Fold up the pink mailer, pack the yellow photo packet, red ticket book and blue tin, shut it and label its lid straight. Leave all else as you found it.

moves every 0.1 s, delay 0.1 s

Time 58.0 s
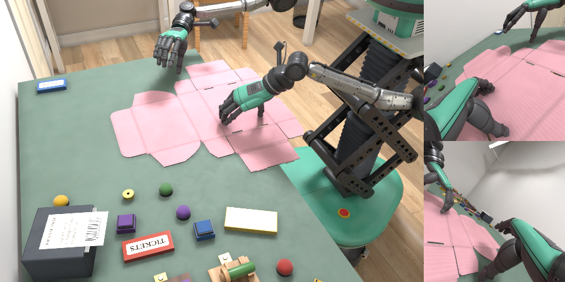C543 R471654504484575435482433427096t515488623i521606624m504606625r487607622l472604602e558625574 L521664460492598521599506511088t515505624i521402625m504403625r488401622l472401605e630634431

R498504499 L501514500t499499500
R498504499 Lm499498501
hold
R499502499 Lt499497501m499497501
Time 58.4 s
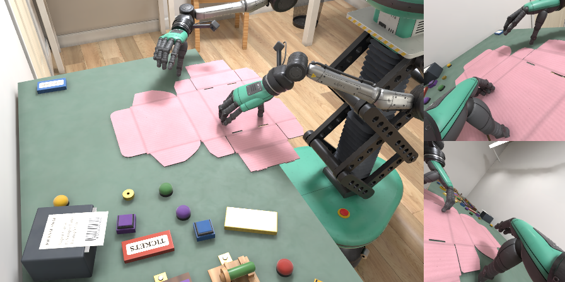C543 R470655504484575435482433428096t515488623i521606624m504606625r487607622l472604602e558625573 L520664460492598520599506511089t516507624i521402625m505403625r488402622l472401605e630634431

hold
Lm499496501
Lt499496501
hold
Lt498496501m499495502
R498501499
R497501499 Lm498495501
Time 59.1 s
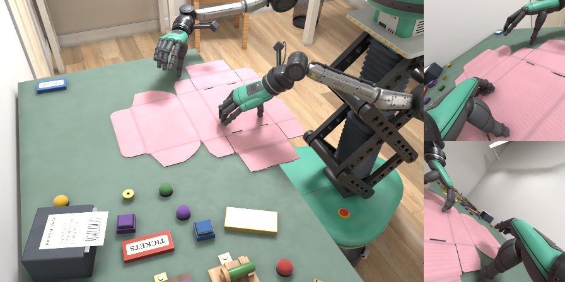C543 R471655504484575435482433427096t515488623i521606624m504606625r487607622l472604602e558625573 L520664460492598520599506511088t515506625i521402625m504403625r488402622l472401605e629634431

Lt498496500m499494500
hold
Lm499494500
Lt498495500
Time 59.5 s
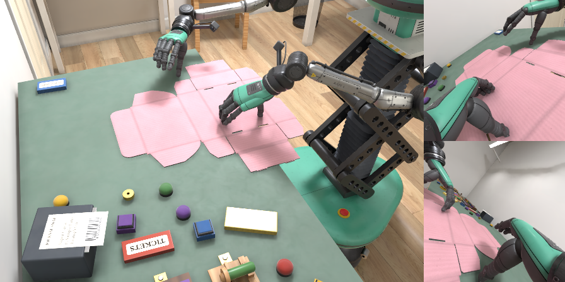C543 R470655504484575435483433428096t515488623i521606624m504606625r487607622l472604602e558625573 L521664460492598520599506511089t515506624i521402625m504403625r488402622l472401605e629634431

L502513500498500503500m499494500
R498502499 L503512500496500509500
R499502498 L504510500495500514500m499494500
L504509499494500516500t498494501
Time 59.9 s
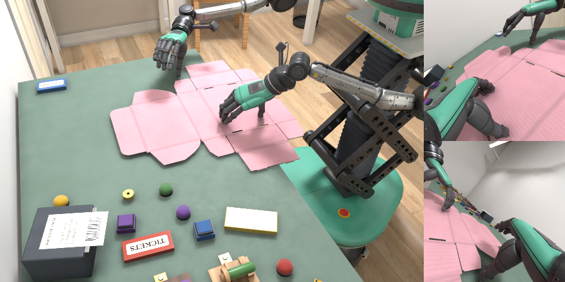C543 R470656503484575435482433427096t515488623i521606624m504606625r487607622l472604602e558625573 L521664460485597517599514510089t515506624i521402625m504401625r488402622l472401605e635635431

R499501498 L504508499494500516500
R499501498 L503507499494500516500t498494502
R501501495 L502506499495500513500e521505505
R504501489 L500506498497500508500m499498501e511502502
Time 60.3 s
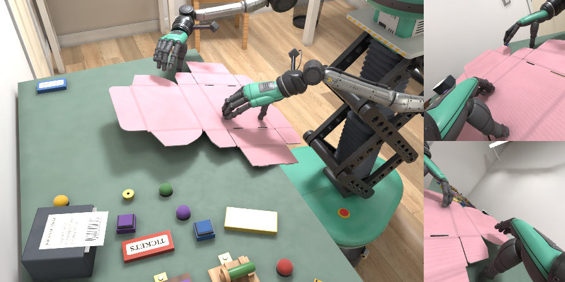C543 R470655503484575435482433428096t515488623i521606624m504606625r487607622l472604602e558625573 L522664460464593509593536508090t516505624i521402625m504399625r488402622l472401605e644637434

R506501485 Lm499499501
R506500483 Lt499495501i500502500
R505500486 L497508497501500496500t499491501i500505501m500502500
R504499489 L496509497504500490500t499485502i500507502m500504500
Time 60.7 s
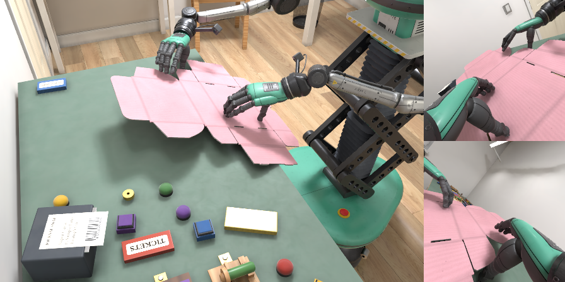C543 R473655498484575436482434427096t512486622i521606624m504606625r487607622l472604602e560627572 L522664460460591508592540508089t516505625i521403625m503399626r488402622l472401605e644637433

R503499491t505503502 L496511498506500485500t499483502i500507501
R503499490t507505502 L495512498506500484500t500484501i500504500
R503499490t509506503 L495514498506500483500t500485502
R503500491t509507503 L495515498506500483500i500499500
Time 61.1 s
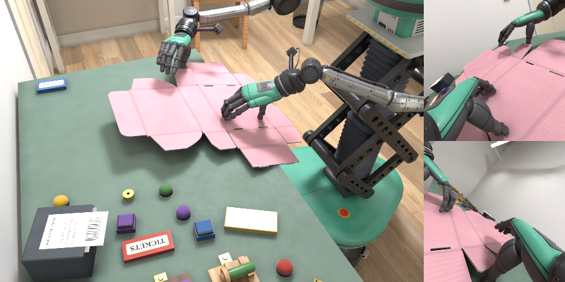C543 R474654495484575436483434427096t512485621i521606624m504606625r487607622l472604602e560627571 L522664460478596514597521510085t515504625i521411627m503398625r488402622l472401605e635635430

R502495490t506505502 L496515499505501487500t500489501i500498500
R503485485 L498515500503500493500t499491501i500497500m500505501
R505480477503499499500t501501500e497498501
R509484470507497499500e491493498 Lt499491501i500498500m500503501
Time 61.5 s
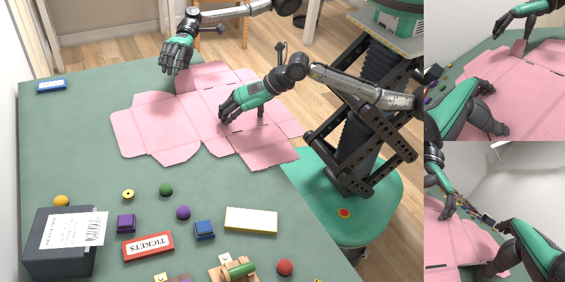C543 R476650490485575436483434427096t519490624i521606624m504606625r487607622l472604602e560627571 L521664460492598520599506511087t516505625i521408627m504399625r488402622l472401605e630633430

R510494466510495498500t499500500 Lt500492501
R511504464510493498500t498500500 Li500499500
R511513466510493498500
R509519471510495498500t498501500 Lt500493501i500499499
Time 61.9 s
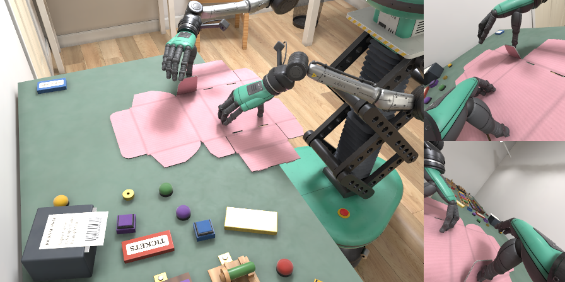C543 R481649477491583445487444418096t517488623i521606624m504606625r487607622l472604602e556623565 L521664460492598520599506511088t516505624i521406627m504399625r488402622l472401605e630633430

R506523477508497499500
R504525483507499499500
R510516496504499499500 Lt500495501i500498500
R523499512500498500500 Lt499496501
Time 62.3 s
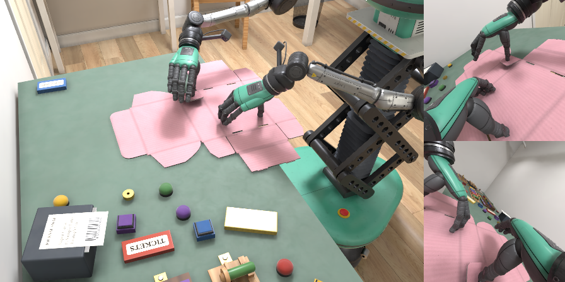C543 R484657469494589455490454412096t514488623i521606624m504606625r487607622l472604602e555622560 L521664460492598520599506511089t516506624i521405626m503399625r488402622l472401605e629633430

R533490527497497500500 Li500498500
R535486534495496500500 Lt499496501m500501501
R533487538494495500500t501501501i500498501m500498500r500498500l500499501
R530490541494494499500 Lt500495501m501502501
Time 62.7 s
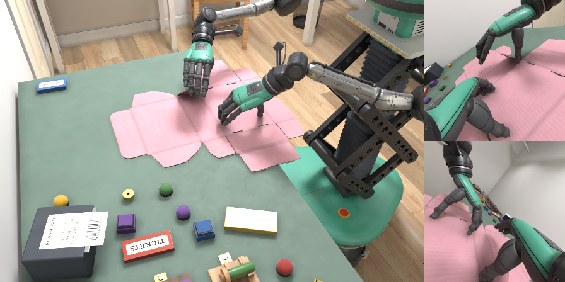C543 R497653479496587451494451413096t515489623i521606624m504606625r487607622l472604602e564629577 L520664460492598520599506511090t515506624i521403626m503400625r488402622l472401605e629633430

R527492544494494499500t500503501i500499500m499500500r500497500l500498501 Lt500494501i500501500
R526493545493494499500t500502501i500498501m500498500
R526495546493494499500 Li500501500
R526499546493495499500 L502514501m500502501
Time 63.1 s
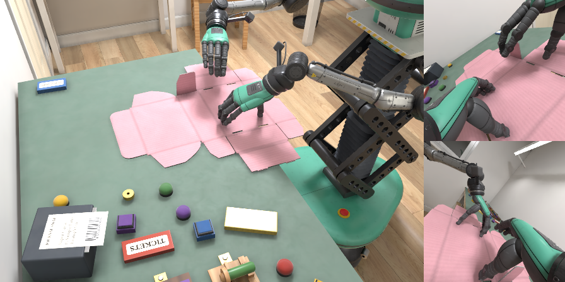C543 R509650496500582443501443418096t515491624i521603625m504604625r488603622l472602603e575632592 L520664460492598520599506511089t516506624i521404626m504400625r488401622l472401605e630633430

R524503546493496500500m500499500 Lt499495501
R523508547493497500500 Li500499500
R522513545493498499500 Lt499496501
R520518542493499499500e532498519
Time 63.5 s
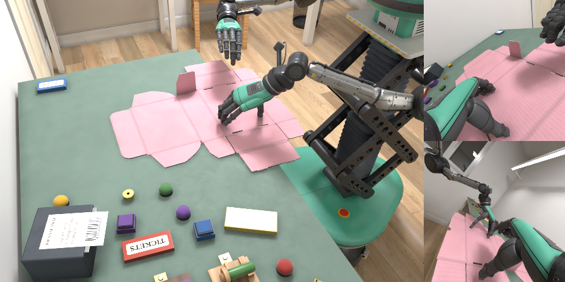C543 R520651515503577436504436424096t516492624i521602625m504603625r488603622l472602603e589632603 L520664460491598520599506511090t516506624i521404626m504400625r488401622l472401605e630633430

R515526532493500499500
R509537518494500499500 Lt499493501i500501500
R504535506 Lt499492501i500502500m500503501
R500520500 Lt500491501
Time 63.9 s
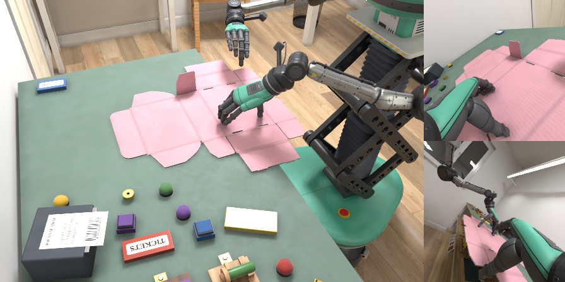C543 R525662525504570429504429430096t516492624i521602625m504603625r488603622l472602603e596634603 L520664460491598520599506511089t516506624i521404626m504400625r488401622l472401605e630633430

R498506500500499500500 Lt500492501
R499501500 Lt499494501i500499500m500502501
Lt499495501
R498501494 Lt499496501i500498500
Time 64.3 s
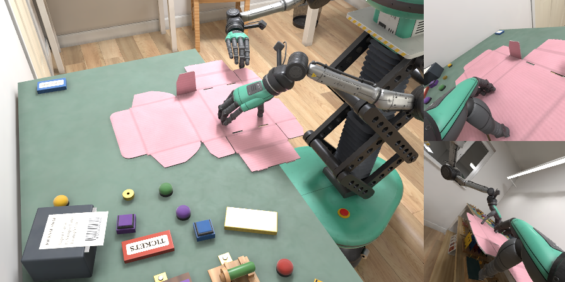C543 R526665525504570428504428430096t516492624i521602625m504603625r488603622l472602603e596634602 L520664460492598520599506511089t516506624i521405626m504399625r488401622l472401605e630633430

R497502483
R497500477 Lt499497501
R497494479500499500500 Lt500495501
R498485486 Lt500494501i500501500
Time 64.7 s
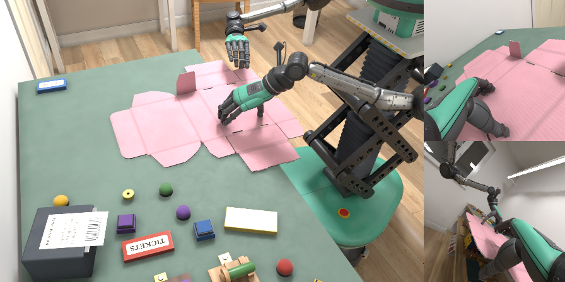C543 R525665519504570429504428430096t516492624i521602625m504603625r488603622l472602603e594635599 L520664460491598520599506511090t516506624i521403626m504400625r488401622l472401605e630633430

R499476493500499500500 Lt500491501i500503500m500503501
R501471494500498500500t499502501
R503470491500496500500t499503501 Lt500492501i500501500
R505473485502495500500e488495505 Lt500494501i500499500m501502501
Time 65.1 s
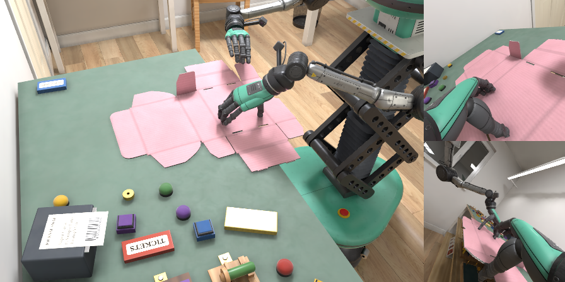C543 R526655516506570429506429430096t515490624i521602625m504603625r488603622l472602603e592634600 L520664460492598520599506511088t516506624i521406626m503399625r488401622l472401605e630633430

R509479478504493500500t499503501e486495502 Lt499495501i500498500
R511485471505492500500e483497497 Lt499496501i500498500
R513491468507492501500
R513499466509492502500t500501500 Lt499497501i500499500
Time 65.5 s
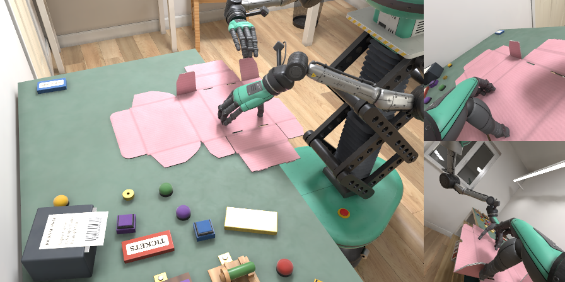C543 R530648507512574434514433427096t514492624i521602625m504603625r488603622l472602603e585633600 L520664460492598520599506511090t516506624i521404626m504400625r488401622l472401605e629633430

R513506466510493502500
R512513469509494502500t501502501 Lt499495501
R510518474508495502500t501502501 Lt499492501i500502500m500502501
R507521481507496502500 Lt499490501i500504500m500503501
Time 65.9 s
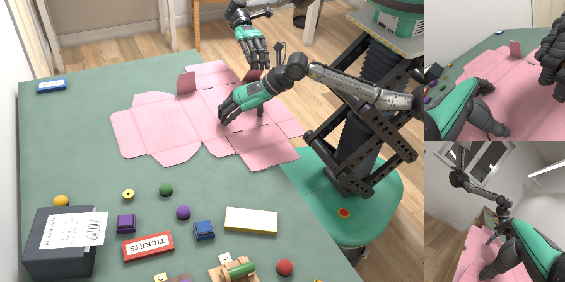C543 R536651494515583446523444420096t514491624i521602625m504603625r488603622l472602603e579633594 L520664460492598520599506512090t516506624i521403626m504400625r488401622l472401605e629633430

R505523486506498502500
R503519491504499501500t501502501 L503508498i500501500m500503501
R500510496 L504498494t499495501i500497500m500502501r500499500l500499500
R491501496501504500500 L503484487t499500501i500494500m500502501
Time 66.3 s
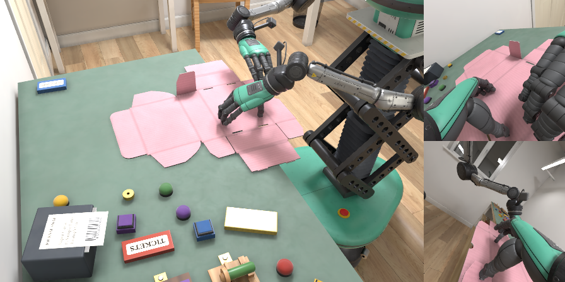C543 R538659490515587453527451417096t515491624i521602625m504603625r488603622l472602603e578634591 L521664459492598520599506511086t516503625i521406626m505398625r488401621l472401605e630633429

R478496493502512500500 L503468481500501500500t500506499r500499500
R470491490503517500500 L501463479500503503500i500497500r500499500l500499499
R469491491504519500500t500499500 L497471479500505506500
R474493493505520499500t499499500 L491483479500508509500t500502500i500498500m500498500r500498500l499497498
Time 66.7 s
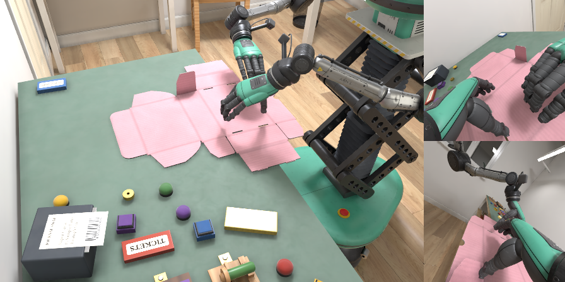C543 R529657487508589454512454412094t516493625i521602625m504603625r488603622l472602603e575633589 L522653452490598520599508509091t515506624i521400626m504400625r488400622l473402606e631630423

R480496495505520497500t499498500 L487492479500510512500l499496498
R485497497505519496500t499501500i500499500m500499500r500498500l500499501 L486497479500511514500
R489497499505518495500t500507502i500496501m500497500 L486500479500511514500
R490497501506518495500t500503500i500499500m500499500 L486500478500511514500t500502500i500499500m500498500r500498500l499496498
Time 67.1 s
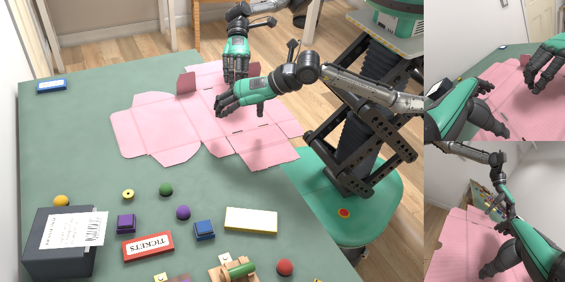C543 R520655485500592460486461409093t515493625i521601626m504602625r488602622l472602604e575633589 L516649444477595522597525494095t515508624i521398626m504398626r488398622l473401605e633627419

R490498501506519495500t500498500m500499500 L487500479500511515500
R490499502506519495500t500497499r500497500l500498501 L488501479499512515500
R491499502506518494500t500505501i500497501m500497500 L488501478499512515500
R491500503506518494500t500501500i500498500m500498500 L488500478499511514500t500503500i500496499m500497500r500497500l500497498
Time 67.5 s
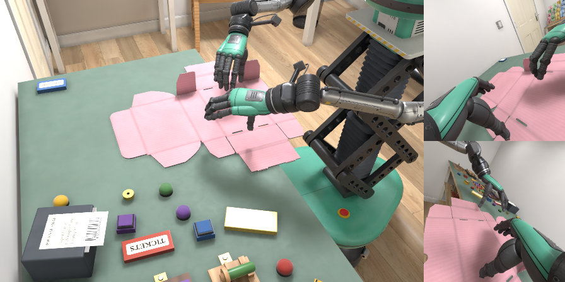C543 R516655486498595468460470413091t515494625i521601626m504600625r488600622l472600605e576635586 L510649435462589526588543479096t515510624i521398626m504397626r488396622l472398604e632624416

R490502503506518494500t500505501i500497500 L488501478500511514500
R491506503505518493500t500512501i500494501m500497500 L488501478500511514500l500498499
R492510503505518491500t500499500i500501500m500499500 L489501478499511515500t500501500
R493515504505517490500t500494498i500502499 L490505482499510513500
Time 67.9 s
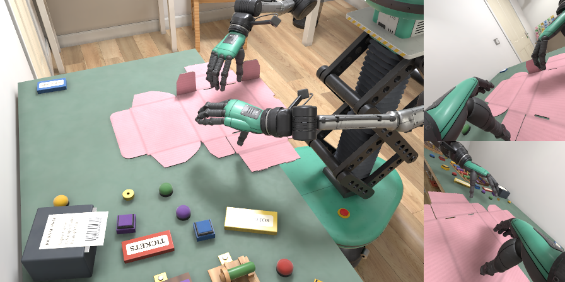C543 R513656487500597476437481425077t515504626i521595627m504597625r488599622l472599605e578637581 L505649426450580532573559466096t515512623i521395624m504394626r488393622l472397603e625625420

R492517503505517490500t500492498m500501500 L490511487499507509500
R493517502503513492500m500501500 L491515493500504505500
R496515501502508496500 L494514497
R499513501 L498510500
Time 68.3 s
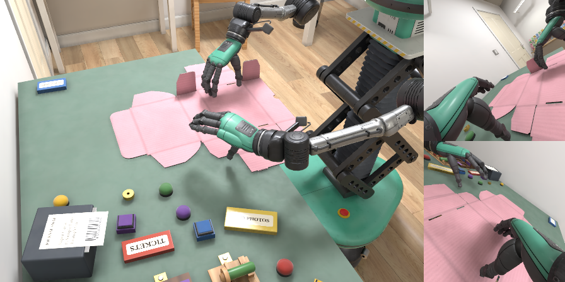C543 R510663489508598480421494439087t515496624i521598625m504598625r488599622l472599605e579638576 L501653421444574537562567460096t515512623i521395624m504394626r488393622l472396602e617624424

R501512500 L500504501499500500500
R501510500500500500500
R501513501
R501514501
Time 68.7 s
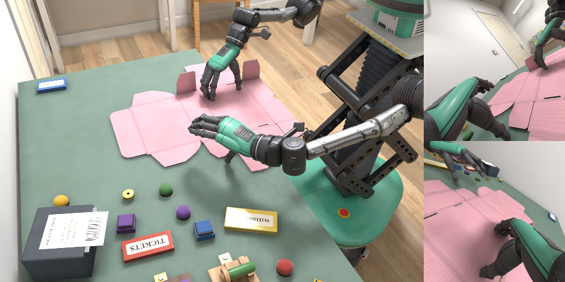C543 R510665489508598480420494441088t515495624i521598625m504598625r488599622l472599605e579638575 L501655422444574537562567460096t515512623i521395624m504394626r488393622l472396602e617624424

Rt500501501m499501501
hold
Rm499502501
R502514501
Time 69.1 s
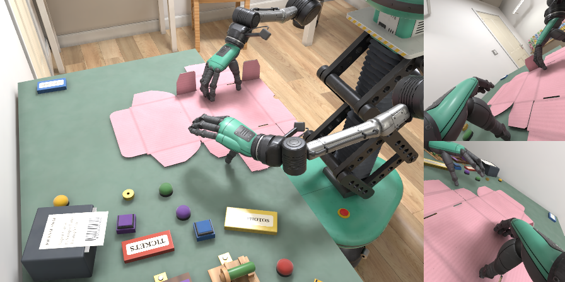C543 R509665489508598481420494440088t515494625i521598625m505597625r488599622l472599605e579638575 L501655422444574537562567460096t515512623i521395624m504394626r488393622l472396602e617624424

Rt499502500m499503501
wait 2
Rm498504501 L498501499
L497501498
hold
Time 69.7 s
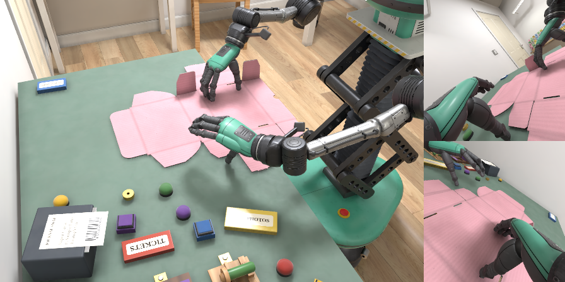C543 R510665489508598481420495440088t515495624i521598625m504597625r488599622l472599605e579638575 L501655421444574537562567459096t515512623i521395624m504394626r488393622l472396602e616624424

Rt499503500 L497501499
hold
Rm499504501 L498501500
R501514501500500500500t499503501m499505501
R502513502498500506500
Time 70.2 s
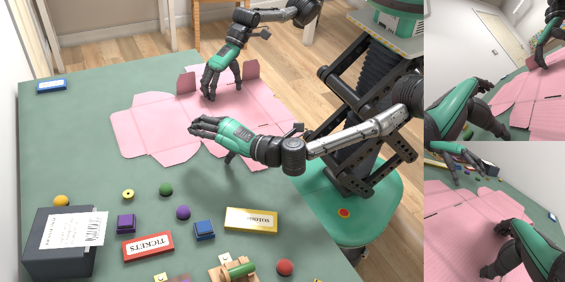C543 R510665489508598481420495440088t515495624i521598625m504598625r488599622l472599605e579638575 L501655421444574537562567459096t515512623i521395624m504394626r488393622l472396602e616624424

R503511502495500512500
R504511502494500515500t499504501 L499501500
R504510502493500516500 L499500501
R503510502493500516500m499504500
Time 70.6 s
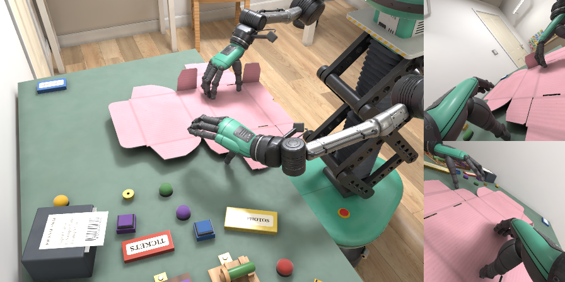C543 R510665489492596475422478441089t515494624i521598625m504598626r488599622l472599605e587640580 L501655421444574537562567459096t515512623i521395624m504394626r488393622l472396602e616624424

R503509502494500515500 L498501501
R501509501496500510500t499505501 L497502506
L495501513
L494501517
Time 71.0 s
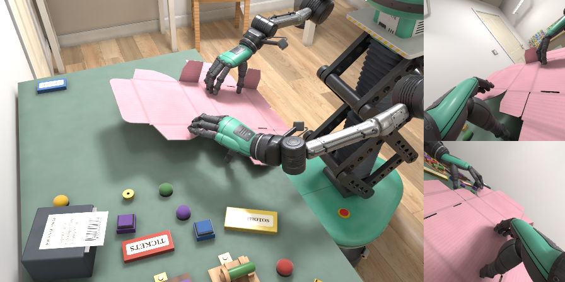C543 R511664489476592468427461444089t515495624i521598625m504600626r488599622l472599605e593641583 L501655423444574536562567459096t515512623i521395624m504394626r488393622l472396602e616625425

R497510500500499499500m499502499 L493501517
R497511499503499494500 L495500512
R496512498505500488500t500505500 L496499508
R495513497506500484500m500501501 L496499507
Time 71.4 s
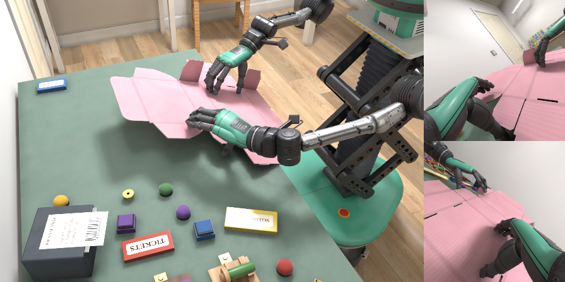C543 R511665489480593470426466443089t514495625i521598625m503600624r488599622l472599605e590641582 L499654428444574536562567459096t511515622i521395624m504394626r488393622l472396602e617626426

R495515497506499483500m501500501 L495499507t505496502
R496516497506499483500 L495498507t507495502
R497517497506499484500m501500501 L495497508
R499516498504499489500m501499501 L494490512t505497501
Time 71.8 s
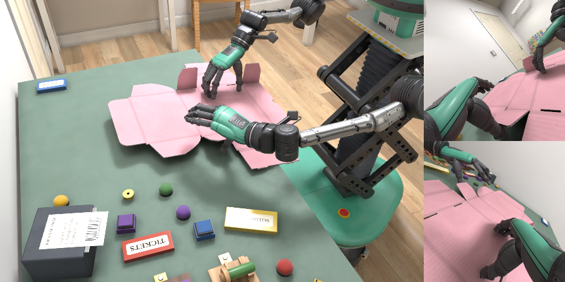C543 R510665488502598478420488441090t514494623i521598625m503600624r488599622l472599605e580638576 L498653431444574537562567459096t515511623i521395624m504394626r488393622l472396602e616626427

Rt501507502m501499502 L491482517500501499500t503499501
L488482524497503496500e493492494
L485489530495505493500t501500500
Rt501508502 L484499533494506491500t499500500
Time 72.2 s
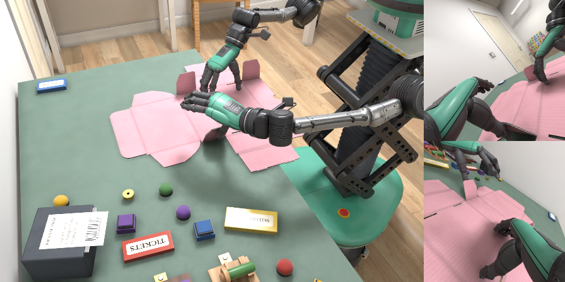C543 R509665488508598481419495441090t515494624i521598625m503599625r488599622l472599605e578638575 L495647439448577536563564456096t518511623i521395624m504394626r488393622l472396602e613623426

Rm501499501 L484508534494507491500
L487516530494506492500t499499501
L489521525494504493500
Rt501509501 L491524518495502494500
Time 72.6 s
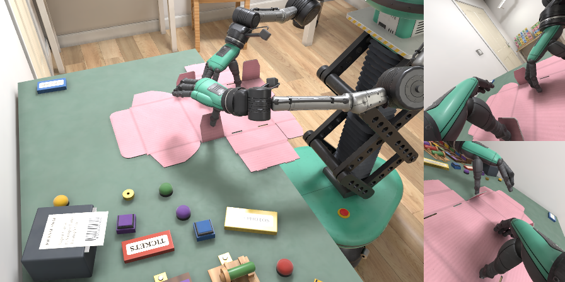C543 R509665488508598481419495441089t515494624i521598625m504599625r488599622l472599605e578638575 L490651452460586533566552445096t516513623i521395624m504394626r488393622l472396602e604619429

Rm502499501 L496521512496501496500t500498501
L514508508499501499500
L534493505502502501500
Rt500510502m501498501 L547487500503504503500t501500500
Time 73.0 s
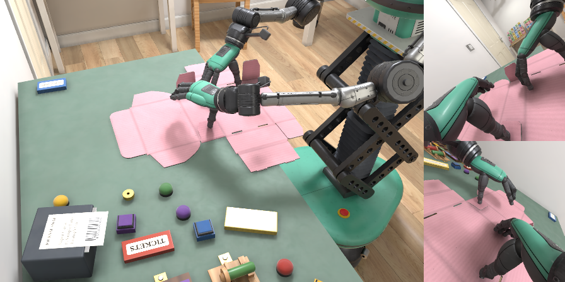C543 R509665489508598481420495441090t516494624i521598625m504599625r488599622l472599605e578638575 L492656457465589530567546442096t515511623i521395624m504394626r488393622l472396602e609622428

L550486496504505503500t500499501i500501501m500502500r500502500l500501500e549512476
L550489492505505503500t500499500e548508478
Rt501510502 L549491488505506504500t500498501i500503501m500502500r500502500l500501501e547505482
Rt501511501 L549493485505507504500t500495502r500502500l500501501
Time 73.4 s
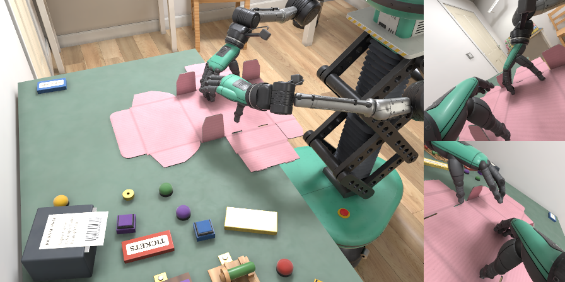C543 R509665488508598481420495441089t514494624i521598625m505599625r488599622l472599605e578638575 L513651456463585536561552440096t515510624i521397625m504396626r488395622l472397603e628626420

L549494484506506504500t500492502i500502501m500502500
Rm500497500 L549497484506505504500t499499501i500499500m500500499
Rm499497501 L549501483506504504500t499503499m500501500
Rt502512502 L549506482506503504500
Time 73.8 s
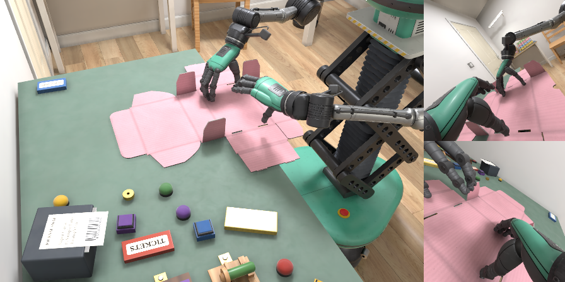C543 R510665488508598481420495441090t514494624i521598625m505600625r488599622l472599605e578638575 L533648451460580545552560440092t515504625i521398626m504397625r488397622l472398604e647627417

Rm499496501 L548510481506502504500
L544515482506502504500t500501500
L538521484506501504500
Rt502512502m500495501 L525532490505500503500
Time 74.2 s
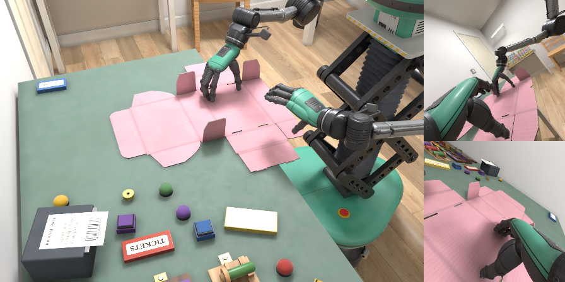C543 R510665488508598481420495440090t514494624i521598625m504600625r488599622l472599605e578638575 L551653444456574552547568443096t515509624i521399626m504397625r488397622l472398604e663627420

Rt503513502 L512539495504500503500
L502529499e496508508
hold
L499502499
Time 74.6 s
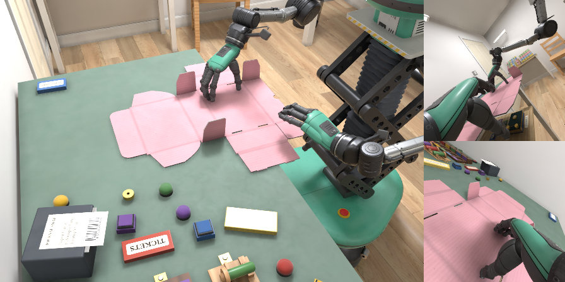C543 R510665488508598481420495440090t515494624i521598625m504600625r488599622l472599605e578638575 L556664443453569555544572447096t515508624i521399626m504398625r488397622l472398604e664630424

Rm499494501
Rt503514502 L498501500
L491502507
Rt503514503 L485502515
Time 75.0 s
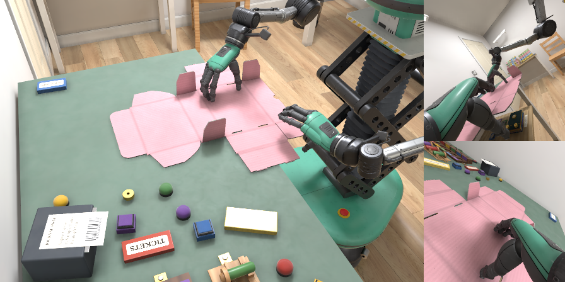C543 R510665488508598481420495440090t514494624i521598625m504600625r488599622l472599605e578638575 L556664443454570555544572446096t515508624i521399626m504398625r488397622l472398604e663631424

Rt503515503m499493501 L483498516500501500500
L486491513
L492481507
Rt504515502 L496473504500501500500
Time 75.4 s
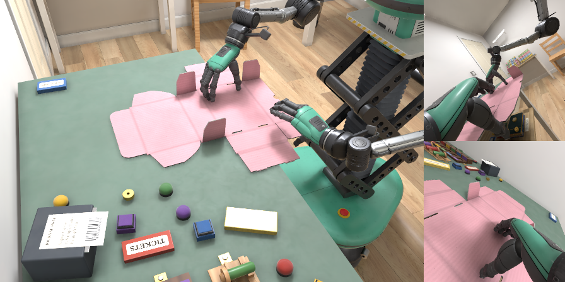C543 R510665488508598481420495440089t514494625i521598625m504599625r488599622l472599605e578638575 L551662449454570555544572446096t514511623i521399626m504398625r488397622l472398604e660631425

Rt504515502 L496469506500503500500
Rm500493502 L494471511500505499500t501497501
L492477518499506498500e491493488
Rt504514502m499492501 L490482525497507497500t501497501
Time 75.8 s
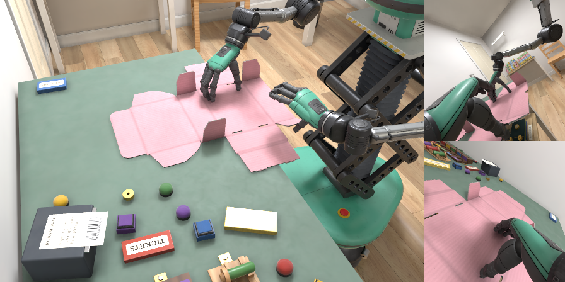C543 R510665488508598481420495440089t515495625i521598625m504599625r488599622l472599605e578638575 L550651453458570557542571443096t515510624i521399626m504398625r488397622l472398604e658629421

Rm499492501 L489488530494508496500t500497501
L487494533493508495500
L487502534492508495500
L487510533492507495500
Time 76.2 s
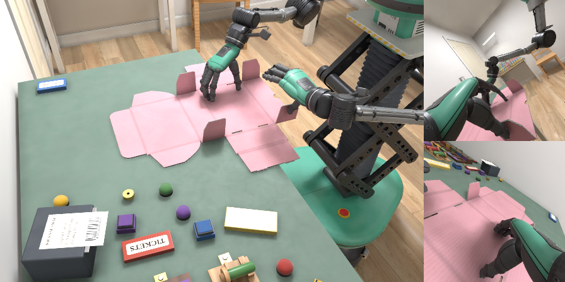C543 R510665488508598481420495440089t515494624i521598625m504599626r488599622l472599605e578638575 L546646465468577555539563433095t515508624i521399626m504398625r488397622l472398604e649628418

L489517528492505496500
L491521522493504497500
Rm499492500 L493522516494503497500
L496521512495501497500t501497500i500500499m500502500r500503500l500501501
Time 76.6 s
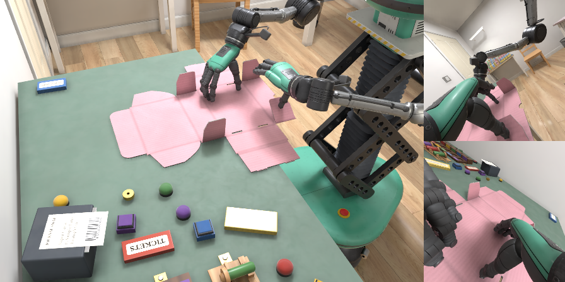C543 R510665488508598481420495440089t515494624i521598625m504599626r488599622l472599605e578638575 L542654475477585548537553424095t514508624i521399626m504398625r488397622l472398604e641629420

R503518500t504514501 L503513508494494496500t501497501i500499500m500501500l500502501
R503519500 L510505505493488495500t500487502i500504501m500504500r500504500l500504502
R503520500m499492501 L515499503492485494500t501473502i499511502m500508500r500504500
L515498503492485494500t501469501i499514502m500509500
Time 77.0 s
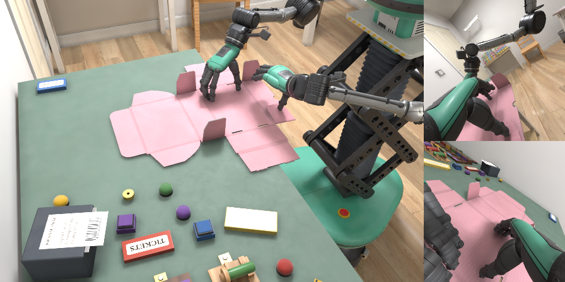C543 R509665488507598481420494440087t516496624i521598625m504598625r488599622l472599605e578638575 L545658478478590537548543423082t515499626i521404627m504401625r488401622l472403606e645628417

Rt502511502 L512498503492484494500t502467496i500515501m500510500r500503500l500501500
R503520501m500492502 L509500503493483494500t501479495i500509499m500507500r500503500
Rt499508501m500493502 L505500502495483495500t499516498i501498496m500509500r500514500l500508502
Rt497506501 L501502500496483495500t498512501i501506497m500518500r499521500l499518502
